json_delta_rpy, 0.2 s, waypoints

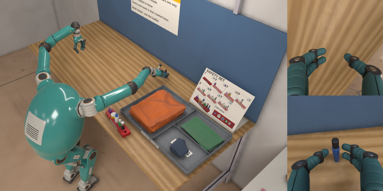R 878 -338 51, 82 -27 -51, -32 -95 0, 30, tips 0 -24 145, 12 23 146, -12 24 146. L 580 364 181, 0 1 -100, -99 -11 0, 42, tips 0 30 146, 12 -29 147, -12 -29 147. Base. Camera -716 -1276 1488, 59 44 -68, 59 -81 -1

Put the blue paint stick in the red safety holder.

{"right": {"position": {"x": 2.8, "y": -0.4, "z": 0.0}, "rotation": {"roll": 0.1, "pitch": 0.0, "yaw": -0.1}, "thumb": {"thumb_x": 0.0, "thumb_y": -0.2, "thumb_z": -0.3}, "index": {"index_x": 0.0, "index_y": -1.2, "index_z": -0.6}, "middle": {"middle_x": 0.0, "middle_y": -1.0, "middle_z": 0.0}}, "left": {"position": {"x": 0.7, "y": -0.9, "z": 0.4}, "thumb": {"thumb_x": 0.0, "thumb_y": -0.5, "thumb_z": -0.1}, "index": {"index_x": 0.0, "index_y": 0.4, "index_z": -0.1}, "middle": {"middle_x": 0.0, "middle_y": -0.2, "middle_z": 0.0}}}
